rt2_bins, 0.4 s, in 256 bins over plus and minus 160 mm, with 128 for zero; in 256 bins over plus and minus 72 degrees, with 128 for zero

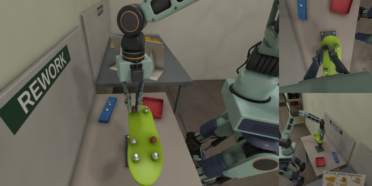R 467 231 235, 0 0 -100, -85 -53 0, 18. Base. Camera 345 608 576, 21 -78 -58, -96 -28 2

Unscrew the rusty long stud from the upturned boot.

0 128 128 131 128 128 207 233 128 128 128
